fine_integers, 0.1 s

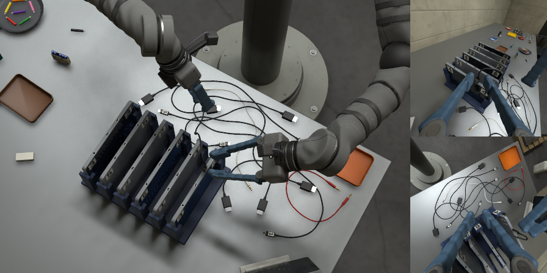R 564 16 1025, 1 38 -93, 50 80 33, 20. L 700 104 1033, 27 -85 -46, -95 -31 1, 25. Camera 1143 287 2444, -33 -15 -93, -37 93 -2
56421,1601,102522,-7783,-28965,-5744,1951,70000,10402,103310,18327,-13202,11043,2500

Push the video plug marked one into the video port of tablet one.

57812,8650,102908,-11203,-30348,-7546,1651,69620,13315,105134,18743,-13310,10692,2500
